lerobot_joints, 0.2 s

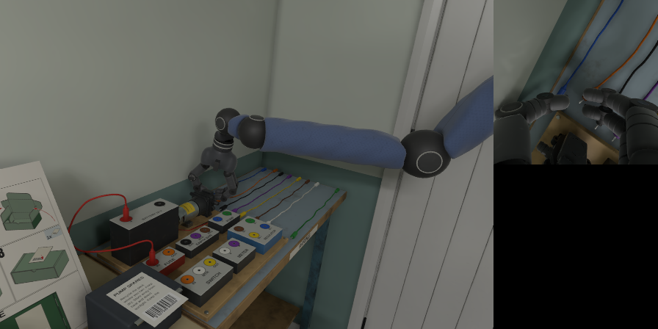R joints 34 6 -1 61 26 -82 147, 980 -405 849, 20 -16 -97, -98 -9 -19, 20, tips 0 -21 158, 15 21 160, -15 22 161. Torso joints 933. Base. Camera 742 553 1304, 13 -94 -33, -98 -16 8
{"j1.pos": 34.2, "j2.pos": 6.1, "j3.pos": -0.8, "j4.pos": 60.7, "j5.pos": 26.5, "j6.pos": -81.8, "j7.pos": 147.0, "grip.pos": 13, "thumb_x.pos": 0.0, "thumb_y.pos": -21.3, "thumb_z.pos": 158.3, "index_x.pos": 15.2, "index_y.pos": 20.7, "index_z.pos": 159.6, "middle_x.pos": -15.2, "middle_y.pos": 21.6, "middle_z.pos": 160.6, "t1.pos": 933.3, "forward.pos": 0.0, "left.pos": 0.0, "turn_left.pos": 0.0}

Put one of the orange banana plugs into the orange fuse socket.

{"j1.pos": 36.3, "j2.pos": 6.0, "j3.pos": 0.8, "j4.pos": 57.7, "j5.pos": 29.9, "j6.pos": -85.2, "j7.pos": 150.0, "grip.pos": 14, "thumb_x.pos": 0.0, "thumb_y.pos": -23.5, "thumb_z.pos": 159.3, "index_x.pos": 15.2, "index_y.pos": 20.9, "index_z.pos": 159.5, "middle_x.pos": -15.2, "middle_y.pos": 21.4, "middle_z.pos": 160.0, "t1.pos": 933.3, "forward.pos": -0.1, "left.pos": 0.1, "turn_left.pos": 0.0}
